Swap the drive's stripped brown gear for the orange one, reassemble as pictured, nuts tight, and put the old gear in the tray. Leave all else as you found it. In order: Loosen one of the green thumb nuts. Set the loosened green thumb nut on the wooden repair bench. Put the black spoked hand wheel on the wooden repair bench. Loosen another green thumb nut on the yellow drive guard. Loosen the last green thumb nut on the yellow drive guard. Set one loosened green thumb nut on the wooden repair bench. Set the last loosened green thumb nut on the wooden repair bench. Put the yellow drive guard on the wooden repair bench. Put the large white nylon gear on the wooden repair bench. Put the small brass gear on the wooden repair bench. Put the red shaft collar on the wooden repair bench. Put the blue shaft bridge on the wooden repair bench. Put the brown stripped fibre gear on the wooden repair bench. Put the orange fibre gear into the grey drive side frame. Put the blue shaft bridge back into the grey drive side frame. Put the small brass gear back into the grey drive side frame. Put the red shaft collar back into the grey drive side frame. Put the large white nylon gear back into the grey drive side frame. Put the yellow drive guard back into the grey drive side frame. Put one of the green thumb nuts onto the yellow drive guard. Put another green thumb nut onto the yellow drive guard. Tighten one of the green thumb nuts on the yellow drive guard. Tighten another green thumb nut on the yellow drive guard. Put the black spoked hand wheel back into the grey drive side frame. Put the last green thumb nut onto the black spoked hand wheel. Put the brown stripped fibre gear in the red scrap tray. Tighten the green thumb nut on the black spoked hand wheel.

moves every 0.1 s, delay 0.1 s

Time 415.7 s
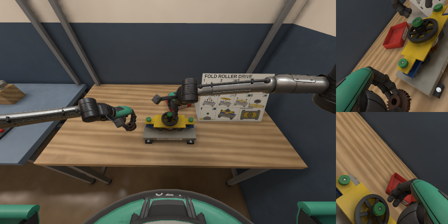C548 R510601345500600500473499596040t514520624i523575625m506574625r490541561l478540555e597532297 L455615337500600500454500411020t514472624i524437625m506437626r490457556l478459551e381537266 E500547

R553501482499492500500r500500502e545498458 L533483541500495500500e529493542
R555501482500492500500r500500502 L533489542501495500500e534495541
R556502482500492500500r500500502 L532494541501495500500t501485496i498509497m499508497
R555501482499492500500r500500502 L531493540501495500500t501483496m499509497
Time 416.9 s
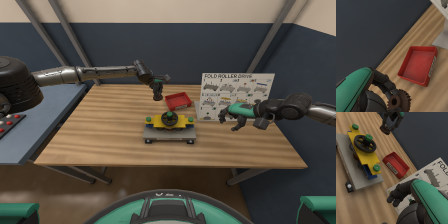C548 R570601325500600501445499583038t515521624i524573626m506574625r490540566l479539559e631536237 L487604379500600499470500405020t515473624i523438625m506437626r490457556l478459551e417535301 E500547

R510500496 L499500500501500500500
R503500499
hold
hold
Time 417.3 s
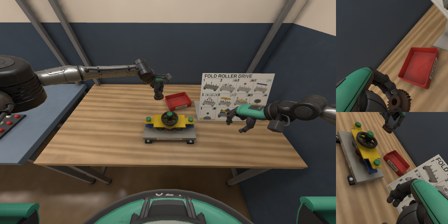C548 R576601323500600500443500582038t515521624i524573626m506574625r490540566l479539559e631537232 L487603380500600500471500404020t514473625i523438625m507437626r490457556l478459551e418535302 E500547

B501499500
B507495500
L500499500 B516488500
B524481499
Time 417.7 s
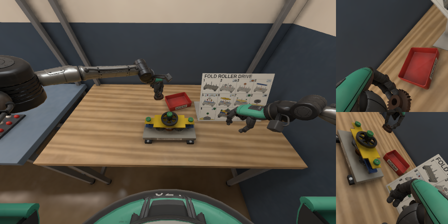C548 R576601323500600500443500582038t515521624i524573626m506574625r490540566l479539559e631537233 L488603380500600500471500404020t514473625i523438625m507437626r490457556l478459551e419535302 E500547

B530477499
B533475499
B532476499
B527479499
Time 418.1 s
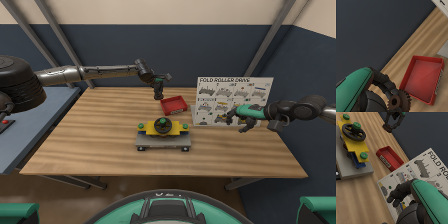C548 R576602323500600500443500582038t515521624i524573626m506574625r490540566l479539559e630537232 L487604379500600500471500404020t514473625i523438625m507437626r490457556l478459551e418535301 E500547

B519485499
B509492499
hold
hold
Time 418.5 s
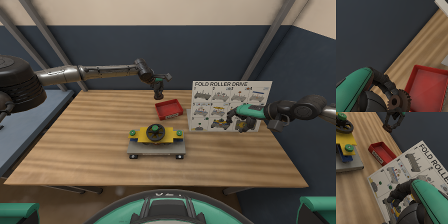C548 R576602323499600499443500582038t515521624i524573626m506574625r490540566l479539559e630537231 L487604379500600500471500404020t514473625i523438625m507437626r490457556l478459551e417535300 E500547

hold
hold
hold
hold
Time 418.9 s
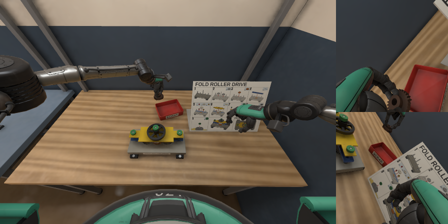C548 R576601323500600500443500582038t515521624i524573626m506574625r490540566l479539559e631537233 L487603380500600500471500404020t514473625i523438625m507437626r490457556l478459551e418535302 E500547

R500499499
hold
hold
hold
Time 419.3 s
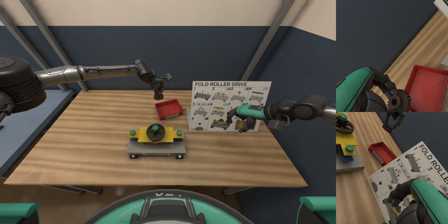C548 R576601323500600500443500582038t515521624i524573626m506574625r490540566l479539559e631537232 L487603380500600500471500404020t514473625i523438625m507437626r490457556l478459551e418535301 E500547

L503508502
L507516504
L510523505501500501500
L511527506
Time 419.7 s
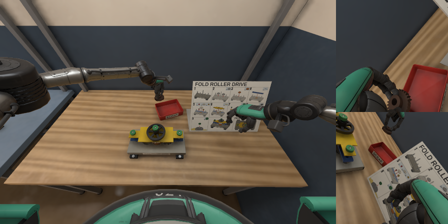C548 R576601323500600500443500582038t515521624i524573626m506574625r490540566l479539559e631537232 L489607380500600500471500404020t514473625i523438625m507437626r490457556l478459551e420537302 E500547

L513534507501499501500t502485496m500507497
L515539508501499501500t502483496m499508497
L516540509t503482495i499509497m499509497e531521504
L515539508501500501500t502481495e531520502
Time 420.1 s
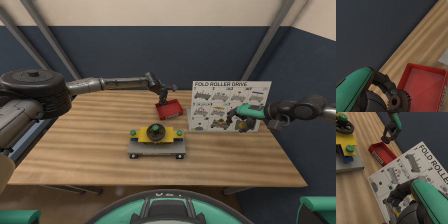C548 R576601323500600500443500582038t515521624i524573626m506574625r490540566l479539559e631537232 L494620383498600501471500404020t515473625i523438625m507437626r490457556l478459551e429545304 E500547

L512535506502500501500m500509496
L508532504
L503526503
L501522501
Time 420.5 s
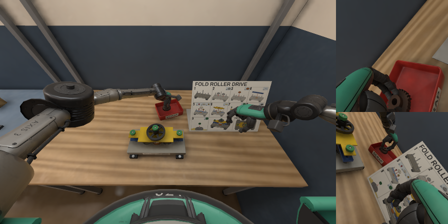C548 R576601323500600500443500582038t515521624i524573626m506574625r490540566l479539559e631537232 L499636386497600502471501404020t515472625i524438625m506438626r490457556l478459551e441553304 E500547

L500516500t501484495i498508497m500508497
L500512499t501487497i498507498m500506498
hold
L500502500i499506498
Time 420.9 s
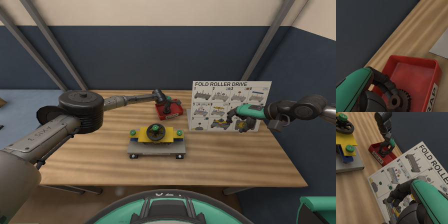C548 R576601323500600500443500582038t515521624i524573626m506574625r490540566l479539559e631537232 L499643386497600502471501404020t515473625i524438625m507438626r490457556l478459551e445558303 E500547

Lt501484496i499507498m499507497
Lt501485496
Lt501488497i499505498m500505498
Lt500496499i500502499m501502499
Lt500501500i500499500m501499500
Lt500502500i500499500m500499500
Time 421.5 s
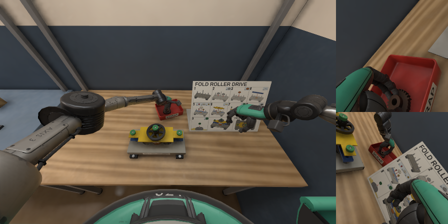C548 R576601323500600500443500582038t515521624i524573626m506574625r490540566l479539559e631537232 L499643387497600502471502404022t515474625i524437625m507437626r490457556l478459551e445558303 E500547

Lt500502500i500498500m500498500
Lt500503500i500497500m500497500
Lt500506500i500494500m500493500r500501501l500501501
Lt500508500i500493501m500492500r500501502
Li500494500m500494499r500502506l501502505
Lt500502500r500501504l501501504
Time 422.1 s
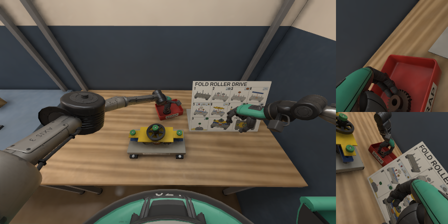C548 R576601323500600500443500582038t515521624i524573626m506574625r490540566l479539559e631537232 L499644387497600502471501404033t515479625i524431625m507430626r490458557l478459551e445558303 E500547

L500498500t500498500r500503504
L500491500t500497500r500501505l500499503
L500482500l500500503
L500474500e489482505
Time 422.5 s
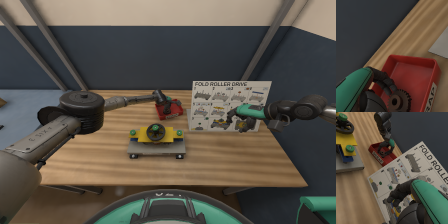C548 R576601323500600500443500582038t515521624i524573626m506574625r490540566l479539559e631537232 L499643386497600502471502404038t515480625i524428625m507427625r490460562l478460556e444558303 E500547

L498469499t500499500r500500502
L494464496500500501500r500500501l501500501
L486462492
L474464485
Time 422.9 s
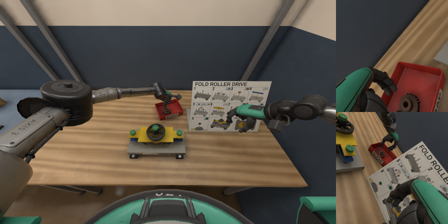C548 R576601323500600500443500582038t515521624i524573626m506574625r490540566l479539559e631537232 L498630386497600503472502404036t515479625i524428625m507427625r490460566l478460558e437550305 E500547

L463468479l500501501e450475490
L458471476e449476485
L459472476e452479481
L463474478e459483480
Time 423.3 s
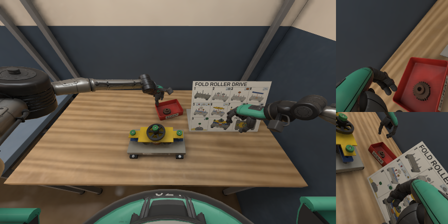C548 R576601323500600500443500582038t515521624i524573626m506574625r490540566l479539559e631537232 L485616378497600504472503404036t515479625i524428625m507427625r490460566l479461560e418540301 E500547

L467476480e464487479
L471479483e472488481
L474483485
L479485488
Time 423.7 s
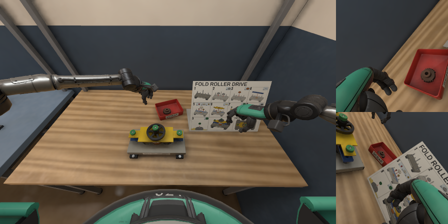C548 R576601323500600500443500582038t515521624i524573626m506574625r490540566l479539559e631537232 L471606370497600503472502404036t515479625i524428625m507427625r490460566l479461560e403534293 E500547

L483490490
L490493495
hold
hold
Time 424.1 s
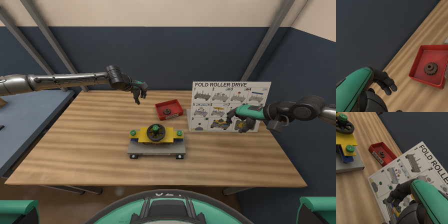C548 R576602323500600500443500582038t515521624i524573626m506574625r490540566l479539559e631537233 L464602366497600503472502404036t515479625i524428625m507427625r490460566l479461560e396532287 E500547

hold
hold
L500500499
hold
hold
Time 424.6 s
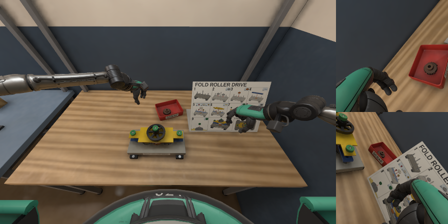C548 R576602323500600500443500582038t515521624i524573626m506574625r490540566l479539559e631537233 L464602366497600503471502404036t515479625i524428625m507427625r490460566l479461560e396532287 E500547

hold
hold
hold
hold
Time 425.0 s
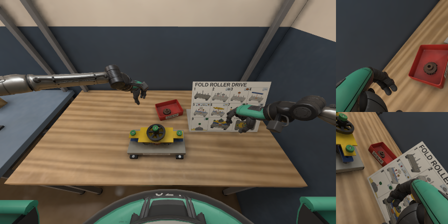C548 R576602323500600500443500582038t515521624i524573626m506574625r490540566l479539559e631537233 L464602365497600503471502404036t515479625i524428625m507427625r490460566l479461560e396532287 E500547

hold
hold
hold
hold
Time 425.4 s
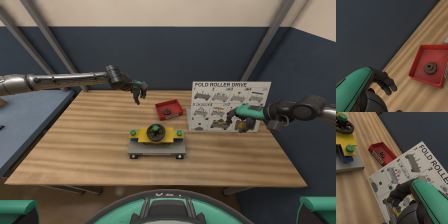C548 R576602323500600500443500582038t515521624i524573626m506574625r490540566l479539559e631537233 L464602365497600503471502404036t515479625i524428625m507427625r490460566l479461560e396532287 E500547

done
